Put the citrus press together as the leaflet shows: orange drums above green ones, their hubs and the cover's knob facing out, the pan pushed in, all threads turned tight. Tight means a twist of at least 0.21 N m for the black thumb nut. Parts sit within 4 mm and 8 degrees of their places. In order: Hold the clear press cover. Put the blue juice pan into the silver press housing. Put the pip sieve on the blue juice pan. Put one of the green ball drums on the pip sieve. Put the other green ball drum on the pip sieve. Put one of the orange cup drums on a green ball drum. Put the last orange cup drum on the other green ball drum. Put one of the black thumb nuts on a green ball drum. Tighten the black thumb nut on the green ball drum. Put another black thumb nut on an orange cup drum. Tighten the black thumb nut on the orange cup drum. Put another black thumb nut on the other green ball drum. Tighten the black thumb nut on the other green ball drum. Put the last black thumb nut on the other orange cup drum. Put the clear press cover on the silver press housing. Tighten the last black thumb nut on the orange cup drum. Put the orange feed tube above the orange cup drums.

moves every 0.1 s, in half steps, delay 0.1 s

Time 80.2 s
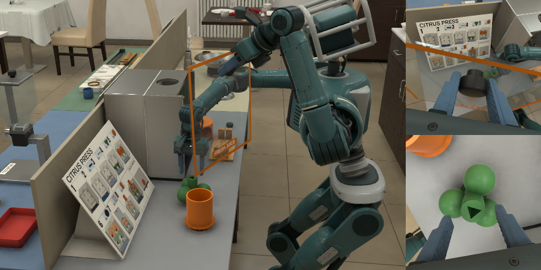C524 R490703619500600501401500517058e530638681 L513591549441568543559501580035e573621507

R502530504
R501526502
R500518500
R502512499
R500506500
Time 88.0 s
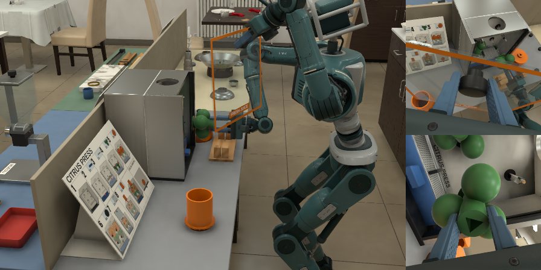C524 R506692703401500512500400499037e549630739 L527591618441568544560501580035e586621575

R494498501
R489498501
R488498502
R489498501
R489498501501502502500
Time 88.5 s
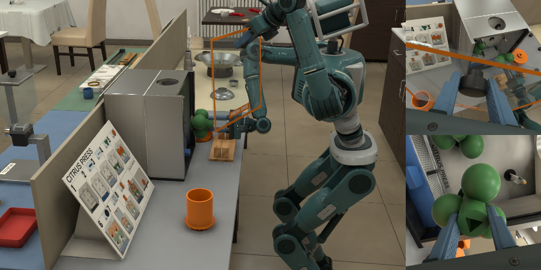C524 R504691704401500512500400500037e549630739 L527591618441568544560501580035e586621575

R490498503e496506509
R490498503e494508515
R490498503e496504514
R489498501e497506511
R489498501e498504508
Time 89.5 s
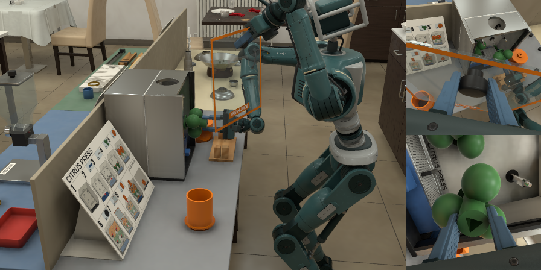C524 R498691704401499513501400499037e548632743 L527591618441568544560501580035e586621575

R489498501
R489498501
R489498501
R489498501
R489498501
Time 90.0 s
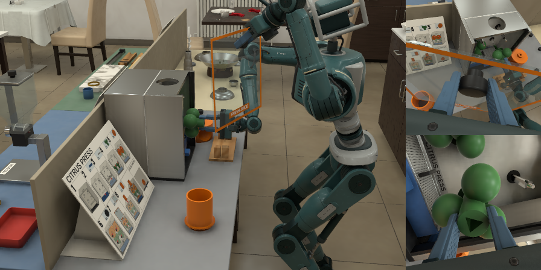C524 R495691705401499513501400499037e548632744 L527591618441568544560501580035e586621575

R490498503
hold
R498498501
hold
hold
R486498503
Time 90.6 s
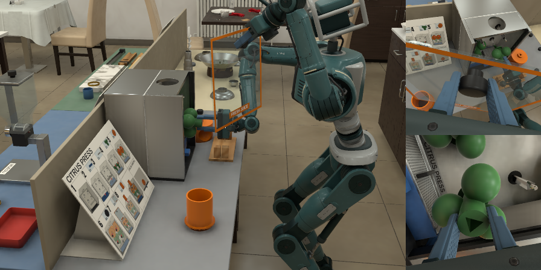C524 R493691705401499512500400499037e548632744 L527591618441568544560501580035e586621575

R468498504
R452498508
R443498509e493522524
R439498509
R441496509
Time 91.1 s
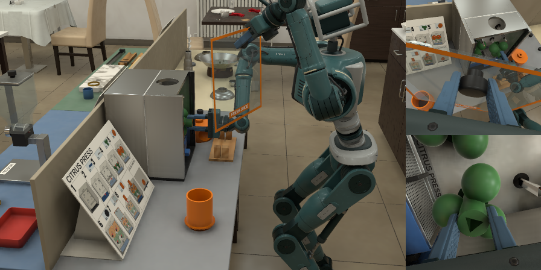C524 R481691706401500512500400500037e547634747 L527591618441568544560501580035e586621575

R454496507
R467496507
R484496504
hold
hold
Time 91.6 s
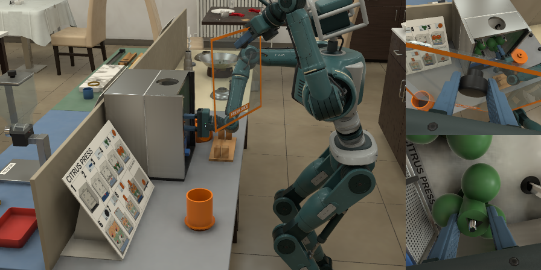C524 R472691707401499512500400500037e546636749 L527591618441568544560501580035e586621575

R500498500
hold
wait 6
R500500500500500500520
hold
hold
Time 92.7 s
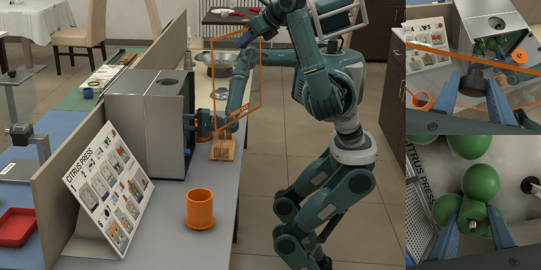C524 R472691707401500512500400500037e546636748 L527591618441568544560501580035e586621575

hold
hold
hold
R506500499
R524498498
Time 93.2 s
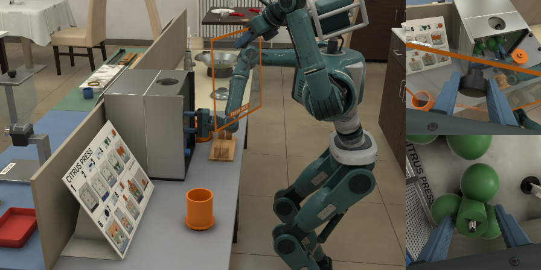C524 R472691707401499512501400500057e546637748 L527591618441568544560501580035e586621575

R542498497
R554498495
R560498492
R551500493
R535500497
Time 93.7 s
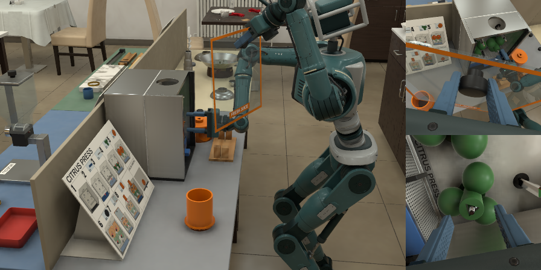C524 R484691706401500512500400499057e546634748 L527591618441568544560501580035e586621575

R518500499
hold
hold
R502500499
R521502500494500489500e501488502
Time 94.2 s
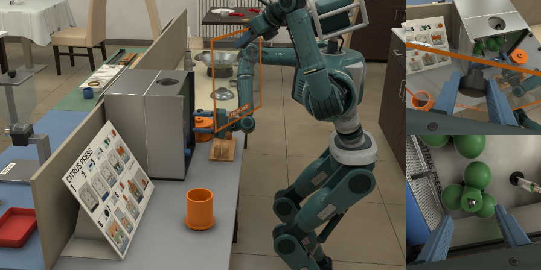C524 R489691705401499512500400499057e547634748 L527591618441568544560501580035e586621575

R544504501488500479500
R560502506484502470500
R571502513478504464500
R565498526480504463500
R549496539481504465500
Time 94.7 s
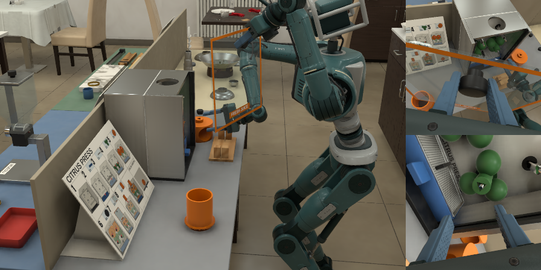C524 R503692707404526512476404513057e547628755 L527591618441568544560501580035e586621575

R534494557481506462500
R526492572480510459500
R517488580479510457500
R510488584479512454500
R502490583479512454500e558476610
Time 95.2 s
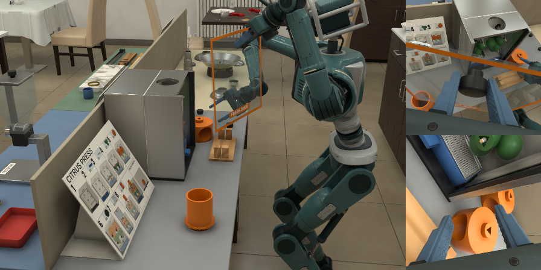C524 R510690725422562511444424533057e552620782 L527591618441568544560501580035e586621575

R495494583479514454500
R488496582482516455500
R483500578484516454500
R475508566486514458500
R469516551488514461500
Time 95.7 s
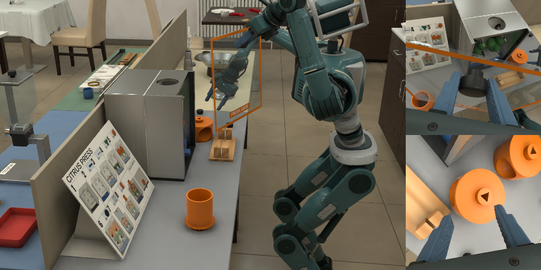C524 R508688747456590506425460553057e566617806 L528591618441568544560501580035e586621575

R462526535490514462500
R456532520493514463500
R457538505494514464500
R462536493494512469500
R475528491496510477500
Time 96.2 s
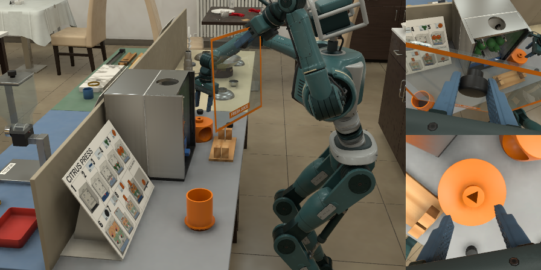C524 R497696753491600501424492565057e560625802 L527591618441568544560501580035e586621575

R487518493499506487500
R496508497500502496500
hold
R499500503
hold
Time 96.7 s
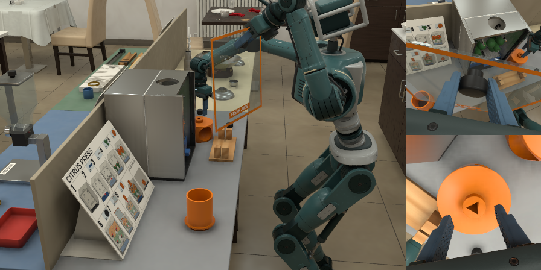C524 R494700751499600500426500567057e555630795 L527591618441568544560501580035e586621575

hold
hold
R500504500500492500500
R500512500500482500500
R500520500500474500500
R500526500501470497500
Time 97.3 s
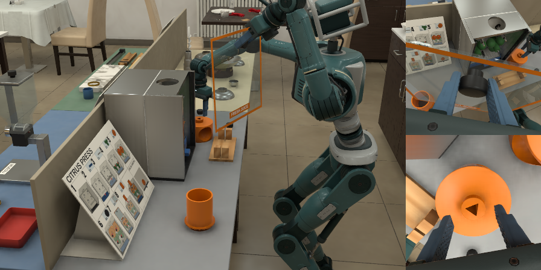C524 R494702751499600500420500560057e555631795 L527591618441568544560501580035e586621575

R500530500501478497500
R500530500500488500500
R500524500
R501516502
R500508500
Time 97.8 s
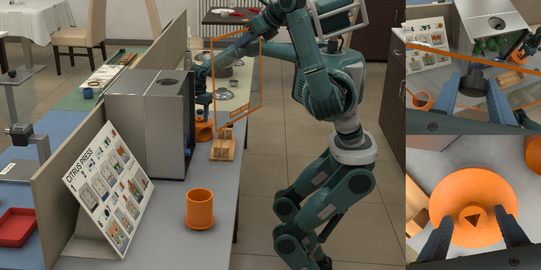C524 R494709751500600500413500548057e554635794 L527591618441568544560501580035e586621575

R500502500
hold
hold
R500500500500500500460
R500500500500500500460
R500500500500500500460
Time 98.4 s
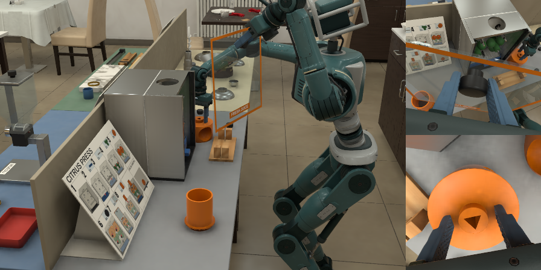C524 R494709751500600500413500549053e553636794 L527591618441568544560501580035e586621575

R501500502500500500460
R501500502500500500461
hold
R500498500
R502486499499502507500
R504472500499502514500
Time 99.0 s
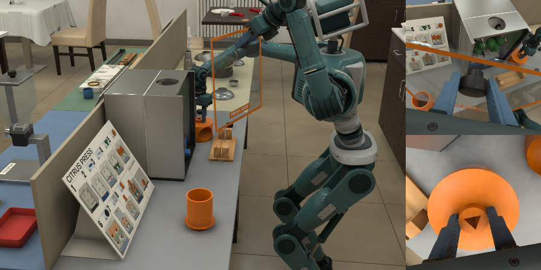C524 R494709751500600500413500549037e553636794 L527591618441568544560501580035e586621575

R509456500500502521500
R516448496500502525500e528456535
R524448494500502525500e533454535
R530452493500502525500e534458534
R536456487499502528500
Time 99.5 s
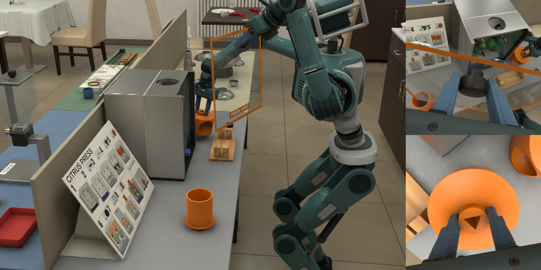C524 R497699751481598500415483551037e560627802 L527591618441568544560501580035e586621575

R540458481500502530500
R545456470500502534500
R549454461501504538500
R550456454502504540500
R544460448502504540500
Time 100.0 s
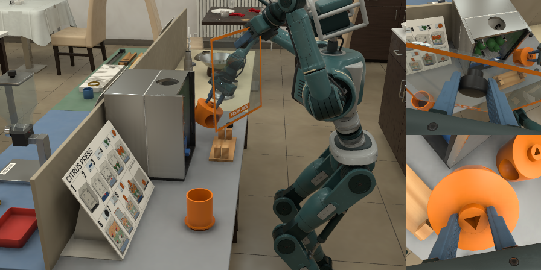C524 R509688745451587502426458552037e568618808 L527591618441568544560501580035e586621575

R538462440501502538500
R533464436501502538500
R530464431502504540500e454484413
R528466423504504544500e448484385
R522462415504504548500e451490361
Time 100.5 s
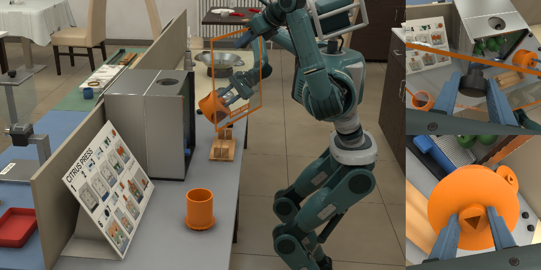C524 R519678729423563506449433553037e560612794 L527591618441568544560501580035e586621575

R517460411504504548500e466486343
R507464418504504544500e490470346
R494468435502502538500e514464369
R478474455501502531500e516480409
R464478472504502528500
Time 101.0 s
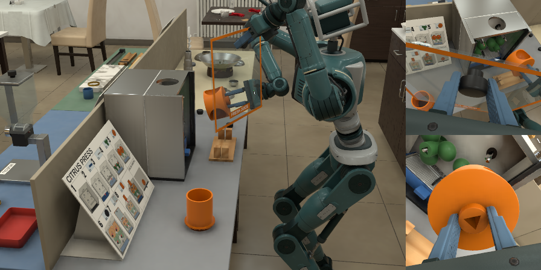C524 R522669707404527510482416552037e554606756 L527591618441568544560501580035e586621575

R452484488504502528500
R450486496503502526500
R460490502502502520500
R472494504503502514500
R486496503502500508500
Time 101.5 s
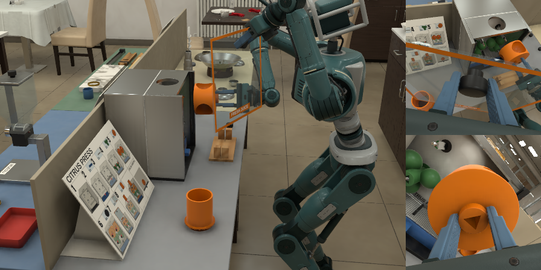C524 R510665703401504512503413550037e555607746 L527591618441568544560501580035e586621575

R496498500500500504500
hold
hold
hold
R496498502
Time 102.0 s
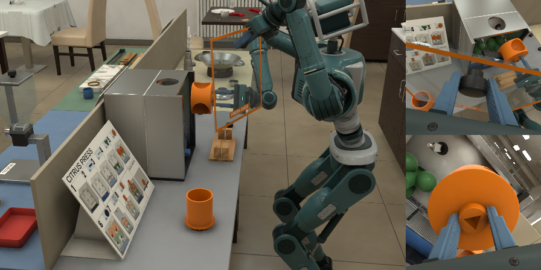C524 R508665703401500513506413549037e555608746 L527591618441568544560501580035e586621575

R492498502
R490498503500500504500
R490496503
R489496501
R489496501
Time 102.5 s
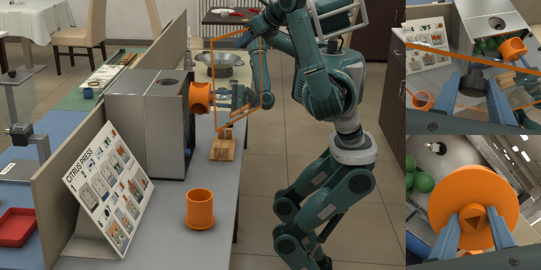C524 R506665703401499513507413549037e555608746 L527591618441568544560501580035e586621575

R489498501
R489498501
R489498501
R490498503
R490498503
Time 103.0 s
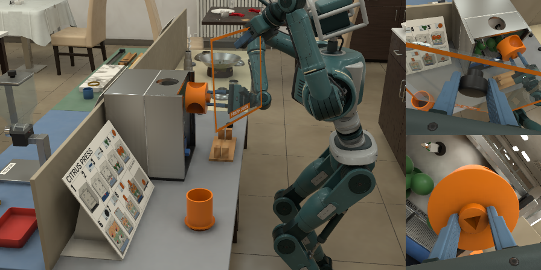C524 R503665703401499513507413549037e554609747 L527591618441568544560501580035e586621575

R490498503
R489498501
R489496501
R489496501
R489496501
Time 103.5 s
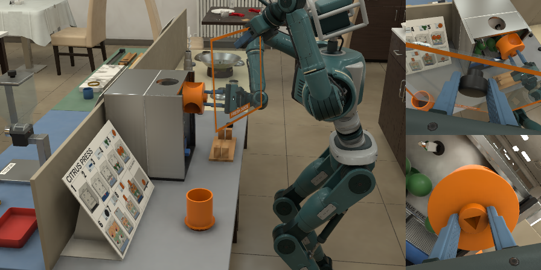C524 R499665704401499513507413549037e554609748 L527591618441568544560501580035e586621575

R489498501
R489498501
R490498503
R490498503
R489498501
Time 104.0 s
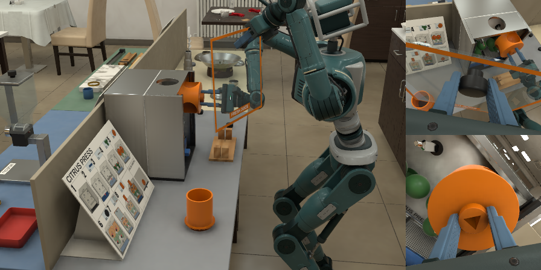C524 R496664704401499513507413549037e554609748 L527591618441568544560501580035e586621575

R491498500
R494498501
hold
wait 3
R503496501
hold
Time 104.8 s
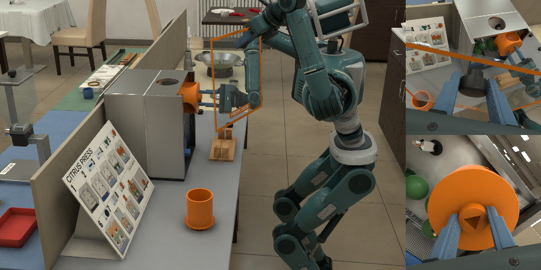C524 R494665704401499512507413549037e554609749 L527591618441568544560501580035e586621575

hold
hold
R486496503
R469496506
R452496508
